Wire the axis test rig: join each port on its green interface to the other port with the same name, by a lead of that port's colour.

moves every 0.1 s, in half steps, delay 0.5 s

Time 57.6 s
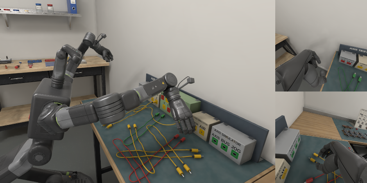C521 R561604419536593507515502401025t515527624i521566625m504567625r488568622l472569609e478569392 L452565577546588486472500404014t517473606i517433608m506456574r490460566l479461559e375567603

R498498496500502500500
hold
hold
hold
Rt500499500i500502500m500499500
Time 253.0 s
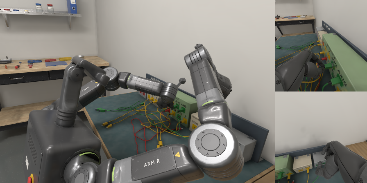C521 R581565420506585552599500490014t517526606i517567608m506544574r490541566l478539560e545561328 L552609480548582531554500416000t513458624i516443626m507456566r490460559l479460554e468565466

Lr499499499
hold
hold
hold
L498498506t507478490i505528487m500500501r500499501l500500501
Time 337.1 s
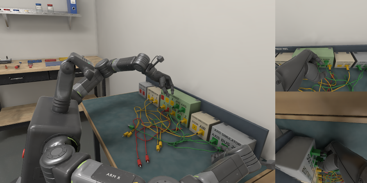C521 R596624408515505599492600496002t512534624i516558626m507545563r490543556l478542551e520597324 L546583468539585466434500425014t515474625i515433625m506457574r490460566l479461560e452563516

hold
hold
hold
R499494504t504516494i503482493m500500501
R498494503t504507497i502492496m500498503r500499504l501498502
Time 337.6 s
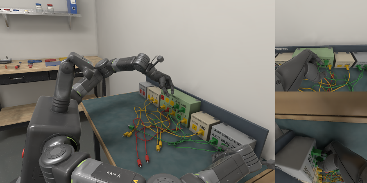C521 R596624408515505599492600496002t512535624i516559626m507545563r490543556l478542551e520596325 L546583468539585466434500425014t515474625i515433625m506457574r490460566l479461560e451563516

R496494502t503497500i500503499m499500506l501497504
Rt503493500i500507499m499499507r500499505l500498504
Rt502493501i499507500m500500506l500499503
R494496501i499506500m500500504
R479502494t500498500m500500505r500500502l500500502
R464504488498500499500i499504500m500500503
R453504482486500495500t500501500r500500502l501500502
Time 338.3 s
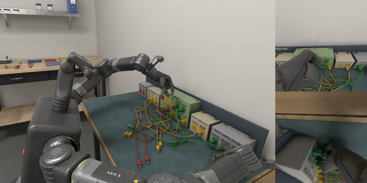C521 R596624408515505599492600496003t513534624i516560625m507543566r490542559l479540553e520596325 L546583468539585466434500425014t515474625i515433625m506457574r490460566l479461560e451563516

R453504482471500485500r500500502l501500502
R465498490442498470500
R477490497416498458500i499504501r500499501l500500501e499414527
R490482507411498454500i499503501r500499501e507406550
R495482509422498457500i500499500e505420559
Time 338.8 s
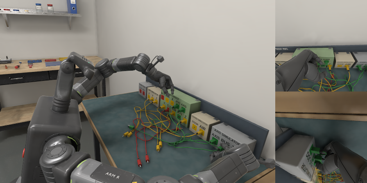C521 R594623408515505599493600496012t515527624i516565625m506543574r490541563l478539557e519596322 L546583468539585466434500425014t515474625i515433625m506457574r490460566l479461560e451563516

R500486510428498462500i500497500e507434569
R501490511430498463500e509442580
R503490515431498462500i500498500e507446589
R502492517431498462500t500503500i501496500e509462593
R502492517431500462500t500505500i501493500e514484594
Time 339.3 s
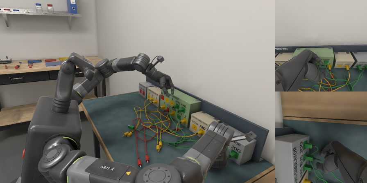C521 R587624405519541589514589456013t515528625i515569626m506543575r490541565l479539559e516582322 L546583468539585466434500425014t515474625i515433625m506457574r490460566l479461560e452563516

R501494516436500466500t500505500e518508582
R497498510457500477500t500505500i501493500e515518552
Rt500505500i501494500e513522523
R498498499t500505500i501493500
R501500498t500505500i500495500
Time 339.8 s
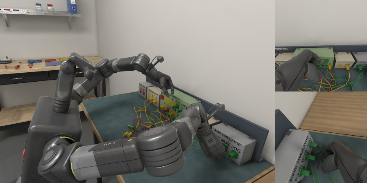C521 R589623406539578548538534414011t515529625i515565626m506543575r490540566l479539559e517568340 L546583468539585466434500425014t515474625i515433625m506457574r490460566l479461560e452563516

Ri500499499
Rt501511497i502487496m500500499r500500499l500500499
Rt502521492i504477491m500500497r500500497l500500498 L497498500
Rt504530486i506469484l501500497
Rt504531486i506468484m500500497r500500497
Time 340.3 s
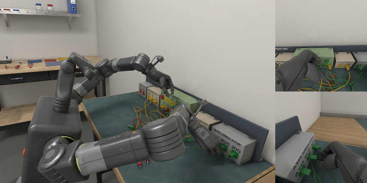C521 R589623408553582523541500409000t515536625i516557626m506543575r490540566l479539559e520570350 L546583468539585465434500425014t515474625i515433625m506457574r490460566l479461560e451563516

Rm500500497r500500497l501501497
Rm500500497
R502496501m500500497r500500497l500500498
Rm500500497l500500498
R505496504m500500497r499500497l500500498
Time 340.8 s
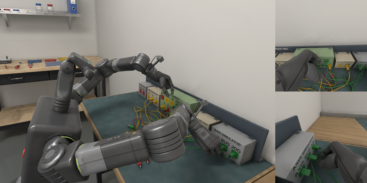C521 R589623408552582524541500409000t515538625i516553626m506543572r490540564l479539558e520570350 L546583468539585465434500425014t515474625i515433625m506457574r490460566l479461560e451563516

R510496507
R511498511m500500497r500501498l500501498
R513498515
R517498518
R518496519m500501499r499501499l500501499
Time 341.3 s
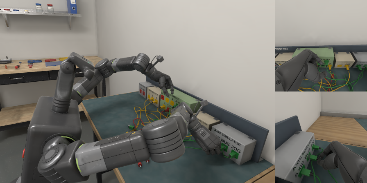C521 R590623407552582524541500409000t514538625i516553626m506544568r491540559l479539554e521570350 L546583468539585466434500425014t515474625i515433625m506457574r490460566l479461560e451563516

R515496519
hold
Rt508528487r500502499
hold
hold
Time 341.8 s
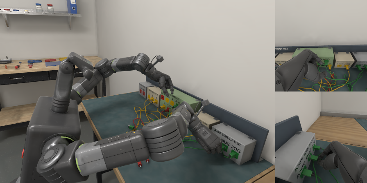C521 R591623408552582523540500408000t511539624i516553626m506544564r491541557l479541551e521571352 L545582468539585466434500425014t515474625i515433625m506457574r490460566l479461560e452563516

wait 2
R500494507t508524489i506472486r500500501l500500501
R494494501t506511495i502487494m500499504r500500503l501498502
R493494500t505494500i500504499m500501507r500498507l501498505
R491488498t504498501i500501499m500499510r500497508l501498507
R484472495t504492501i499507499r500498506l500499506
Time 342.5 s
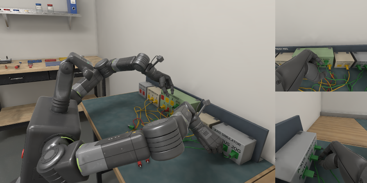C521 R592624409552583522540500408000t510541624i516554626m506545563r490543555l478541551e521572354 L546583468539585466434500425014t515474625i515433625m506457574r490460566l479461560e452563516

R474456488t501489501i499511499r500499503
R462450481i499512499r500500502e484470475
R457456477i500506500
R468472483
Ri500498501
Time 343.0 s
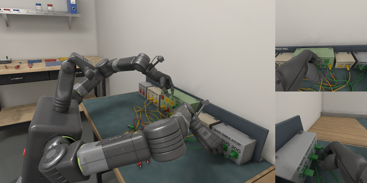C521 R592624409552582524541500409000t514538624i516558626m507544570r490541562l479539556e521571352 L546583469539585466434500425014t515474625i515433625m506457574r490460566l479461560e451563516

hold
hold
hold
hold
hold
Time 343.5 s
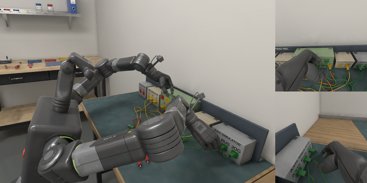C521 R584614405552582524541500409014t515527625i515568625m507543574r490540566l478539559e518565345 L545583468539585466434500425014t515474625i515433625m506457574r490460566l479461560e451563516

hold
hold
hold
hold
hold
R498498499
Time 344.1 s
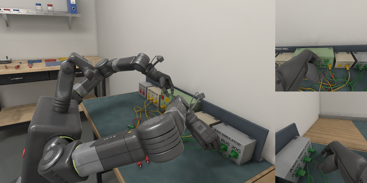C521 R584614404552582524541500409013t515527625i515567626m507543574r490540566l478539559e518565345 L546583468539585465434500425014t515474625i515433625m506457574r490460566l479461560e451563516

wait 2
R489486494 L478488503
R479472489 L454478510
R471462485 L426468531
R470464487 L408468550
R482478494 L398470570500500503500e412506556
L393472579e402512555
L392472581502502504500e401518550
L392474581e405528545
L393472579502500504500e406528536
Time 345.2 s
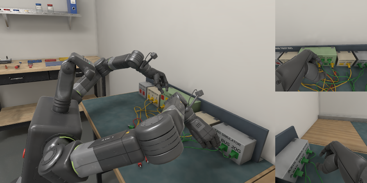C521 R580609402553582524541500409013t515527625i515567626m507543574r490540566l478539559e516564342 L536579472540585466434501425014t515474625i515433625m506457574r490460566l479461560e446562520

R497496498 L393472579502500504500
L395472578
L400474574503500502500
L413478564503500502500
L426480554
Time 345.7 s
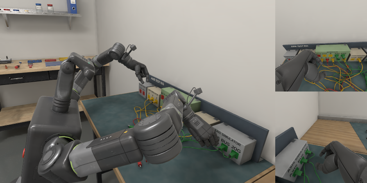C521 R579608402552582524541500409013t515527625i515567626m507543574r490540566l478539559e515563341 L511573491538586466433500425014t515474625i515433625m506457574r490460566l479461560e423566533

L443482542
L458488528500500503500
L476492514
hold
hold
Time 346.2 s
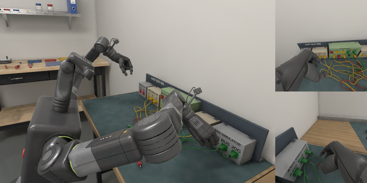C521 R579608402552582524541500409013t515527625i515567626m507543574r490540566l478539559e515563341 L489568508537587467433500425014t515474625i515433625m506457574r490460566l479461560e403575539

hold
hold
hold
R498498496 L500498493
hold
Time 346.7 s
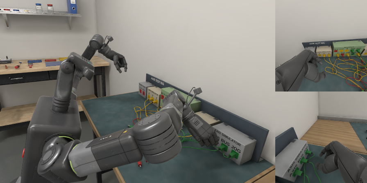C521 R579608402552582524541500409013t515527625i515567626m507543574r490540566l478539559e515563341 L480565515535588468433499425014t515474625i515433625m506457574r490460566l479461560e397578540

hold
R500498497 L500496497
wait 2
B500503499
B499513497
B499527495
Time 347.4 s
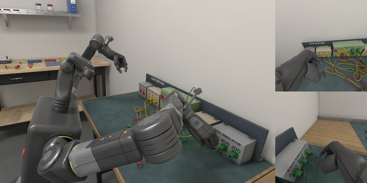C521 R579608402552582524541500409013t515527625i515567626m507543574r490540566l478539559e515563341 L480565515535588468433499425014t515474625i515433625m506457574r490460566l479461560e397578540

B498537494
B498537494
B499525496
hold
hold
hold
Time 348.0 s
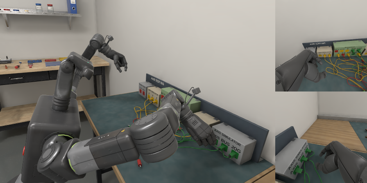C521 R577608405552582524540501408013t515527625i515567626m507543574r490540566l478539559e513563344 L479565519535588468433500426014t515474625i515433625m506457574r490460566l479461560e396578544

hold
hold
hold
hold
hold
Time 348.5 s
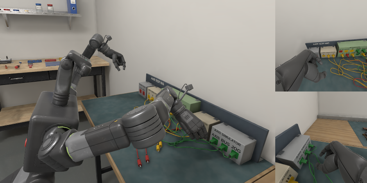C521 R573608413553582523539500408013t515527625i515567626m507543574r490540566l478539559e508563352 L476565528535588467432499427014t515474625i515433625m506457574r490460566l479461560e394577554

hold
hold
hold
R477500510500488500500
R454500523498472499500
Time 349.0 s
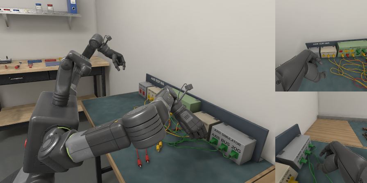C521 R573608413553582523539500408013t515527625i515567626m507543574r490540566l478539559e508563353 L476565528535588467432499427014t515474625i515433625m506457574r490460566l479461560e394578554

R430502535498452499500
R421502540498438499500e482500448
R418504541498428499500e481508440
R424504540497424498500e480514437
R429504539500424497500e483524437
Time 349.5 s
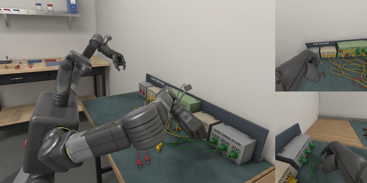C521 R570608414552582525544500410013t515527625i515567626m507543574r490540566l478539559e508563352 L476565527535588467432499427014t515474625i515433625m506457574r490460566l479461560e394578554

R436504537500424497500e485530441
R438500535500424497500e486534443
R438502535500424497500e486534449
R439504536500424497500e489532459
R441502538502424497500e492528468
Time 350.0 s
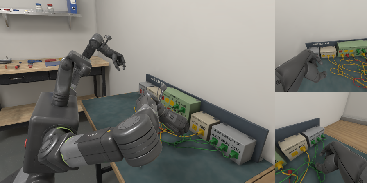C521 R552609425533582547584497446013t515527625i515567626m507543574r490540566l478539559e504564340 L476565527535588467432499427014t515474625i515433625m506457574r490460566l479461560e394578554

R438502538502422497500
R437506540501424498500
R433512544501424498500
R429516549502426497500
R428524548504432498500
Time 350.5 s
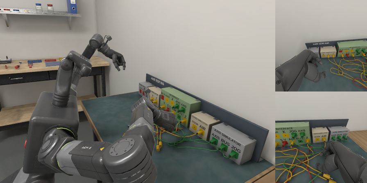C521 R535610435501582557600494506013t515527625i515567626m507543574r490540566l478539559e500571327 L476565527535588467432499427014t515474625i515433625m506457574r490460566l479461560e394578554

R433528544503442500500e533526538
R443530534503458500500e528520536
R458524525501474498500
R475516513501488498500
hold
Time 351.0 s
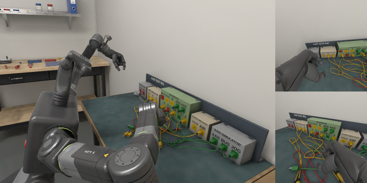C521 R518613445469582548577491564013t515527625i515567626m507543574r490540566l478539559e503576327 L476565527535588467432499427014t515474625i515433625m506457574r490460566l479461560e394578554

hold
hold
hold
hold
hold
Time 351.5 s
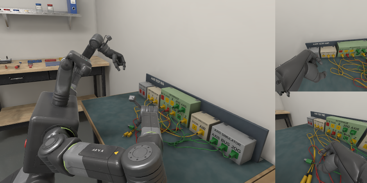C521 R507619452458582539557490582013t515527625i515567626m507543574r490540566l478539559e508581334 L476565527535588467432499427014t515474625i515433625m506457574r490460566l479461560e394578554

R479506511
R457518523
R445534528499500502500
R452544526
R467544517e511496531
R484538508e508502519
R496520499
hold
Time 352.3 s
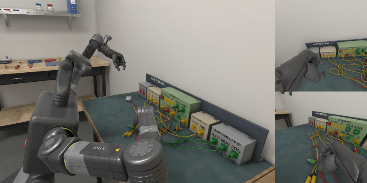C521 R502622455458582539557490581013t515527625i515567626m507543574r490540566l478539559e509579336 L476565527535588467432499427014t515474625i515433625m506457574r490460566l479461560e394578554

R497506498
Rt498502500i500496500
Rt498504500i500494500
Ri500494500
Rt497504500i500493500
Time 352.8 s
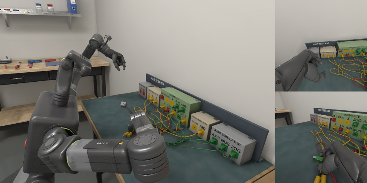C521 R497629458457581539557491581012t517528624i515567626m507543574r490540566l478539559e511578342 L476565527535588467432499427014t515474625i515433625m506457574r490460566l479461560e394578554

Rt497504500i501493500
Rt497504500
Rt497504499i501494498
Rt498510496i502488495m500500498r500500498l501501498
Rt499516494i503482492m500500497r500500497
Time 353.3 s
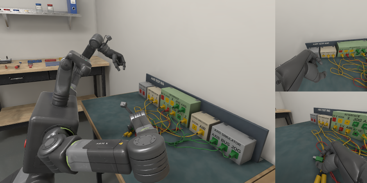C521 R497630458457581539557491581006t518531624i515561626m507543574r490540566l478539559e511578342 L476565527535588467432499427014t515474625i515433625m506457574r490460566l479461560e394578554

Rt499517494m500500497r500500497l501501497
Rm500500497r500500497
Ri503484494m500500497r500500497l500500498
Rm500500497r500500497l500500498
Rm500500497r500500497l500500498
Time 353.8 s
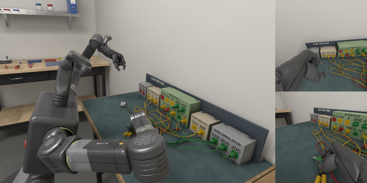C521 R497630458457581539557491581003t518532624i516557626m507543573r490540565l479539558e511578342 L476565527535588467432499427014t515474625i515433625m506457574r490460566l479461560e394578554

hold
Rm500500497r500501497l500501498
R500500500501500498500
R497494500505500496500m500500497l500501498
R494490508512500491500
R486488515522500484500t499517494m500501498r499501499l500501499
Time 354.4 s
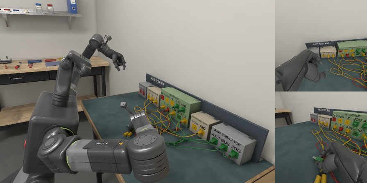C521 R497630458457581539557491581003t518533624i516557626m507544568r490540560l479540554e511578342 L476565527535588467432499427014t515474625i515433625m506457574r490460566l479461560e394578554

R481490521533500477500t500512497i501488496
R478494526539500472500t500508498i500492497m500501499r500501499
R482498527539502472500i501491497r500501499
R484500523537502475500t501511497i502489496
R489500517529500482500t501513496i502488496
R490500510519500489500t501514495i502486495r500501500
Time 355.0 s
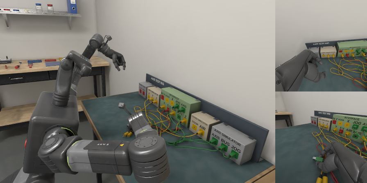C521 R496629460461581545557482581003t517533624i517557626m507544563r490541557l478541551e512581342 L476565527535588467432499427014t515474625i515433625m506457574r490460566l479461560e394578554

R495500504504500498500t501507498i501493498
R496500499491500505500t500499500i500499500r500499500
R498498496481500511500i500501500r500499500
R496498495476500514500t500498500i500501499e506422512
R496498495478500516500t500497500i500502499
